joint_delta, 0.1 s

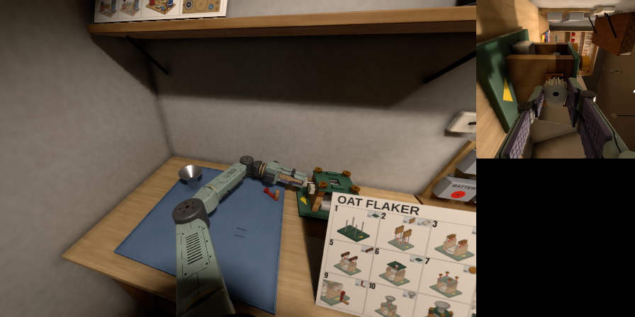R joints -30 75 86 66 16 81 2, 751 -253 101, -44 -90 -1, 0 -1 100, 34. Torso joints 602. Base. Camera 245 1 550, 83 1 -56, 1 -100 0

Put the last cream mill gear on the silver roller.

R505499499502501494500490 B500500500
